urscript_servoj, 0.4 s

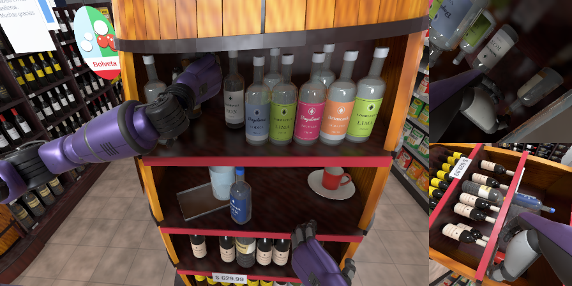R joints -37 27 7 135 -7 -27 -41, 552 -540 27, 72 -59 -37, 64 77 1, 106, tips 26 16 218, 37 148 220, 7 147 219, -22 149 213, -48 152 191. L joints 76 6 -72 101 -17 -80 -23, 894 -62 575, 86 47 17, -48 88 -1, 54, tips 26 -42 217, 36 -122 220, 7 -122 219, -22 -123 213, -48 -126 192. Torso joints 786. Camera 84 -260 779, 83 13 -54, 11 -99 -8
servoj([-0.6521, 0.4763, 0.1199, 2.3562, -0.1285, -0.4690, -0.7227]) # right
rq_move(95) # right
set_thumb([0.026, 0.016, 0.218]) # right
set_index([0.037, 0.148, 0.220]) # right
set_middle([0.007, 0.147, 0.219]) # right
set_ring([-0.022, 0.149, 0.213]) # right
set_little([-0.048, 0.152, 0.191]) # right
servoj([1.3333, 0.0963, -1.2577, 1.7546, -0.2984, -1.3948, -0.4048]) # left
rq_move(173) # left
set_thumb([0.026, -0.042, 0.217]) # left
set_index([0.036, -0.122, 0.220]) # left
set_middle([0.007, -0.122, 0.219]) # left
set_ring([-0.022, -0.123, 0.213]) # left
set_little([-0.048, -0.126, 0.192]) # left
set_torso([0.786])

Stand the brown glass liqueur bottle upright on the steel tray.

servoj([-0.6514, 0.4754, 0.1193, 2.3566, -0.1296, -0.4707, -0.7232]) # right
set_middle([0.007, 0.148, 0.219]) # right
set_ring([-0.022, 0.148, 0.213]) # right
servoj([1.3270, 0.1176, -1.2530, 1.6916, -0.3134, -1.3201, -0.3899]) # left
set_thumb([0.026, -0.041, 0.217]) # left
